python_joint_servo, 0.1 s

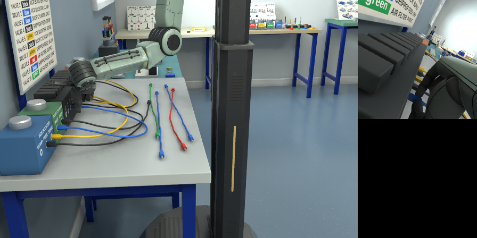R joints -38 4 82 -51 -108 122, 461 65 900, 20 -29 -94, 2 -95 30, 1, tips 22 41 129, 24 68 131, 8 55 75, -14 52 67. Torso joints 829. Base. Camera 132 1444 1357, -3 -94 -35, -100 4 -1
arm.servo_j([-0.662, 0.065, 1.425, -0.890, -1.893, 2.133])
arm.gripper.move(0.001)
arm.move_thumb(0.022, 0.041, 0.129)
arm.move_index(0.024, 0.068, 0.131)
arm.move_middle(0.008, 0.055, 0.075)
arm.move_ring(-0.014, 0.052, 0.067)
torso.move(0.829)
base.move(0.000, 0.000, 0.000)

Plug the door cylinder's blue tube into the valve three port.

arm.servo_j([-0.661, 0.069, 1.421, -0.890, -1.890, 2.133])
arm.gripper.move(0.000)
arm.move_thumb(0.024, 0.056, 0.121)
arm.move_index(0.028, 0.053, 0.122)
arm.move_middle(0.008, 0.055, 0.076)
